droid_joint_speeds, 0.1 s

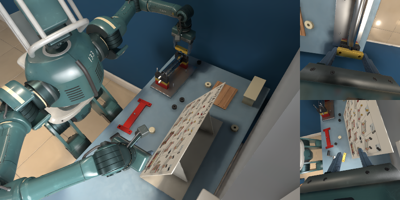R joints 102 45 -87 97 -56 75 -40, 457 -90 278, -7 57 -82, 100 5 -5, 50. L joints 103 113 -97 117 -93 99 -88, 241 524 145, -4 3 -100, -100 4 4, 75. Torso joints 328. Base. Camera 698 -301 950, -40 45 -80, 81 59 -7

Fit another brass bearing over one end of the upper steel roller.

[0.00, 0.00, 0.00, 0.00, 0.00, 0.00, 0.00, 0.54, -0.04, 0.00, -0.06, 0.00, -0.03, -0.09, 0.00, 0.41, 0.000, 0.000, 0.000, 0.00]
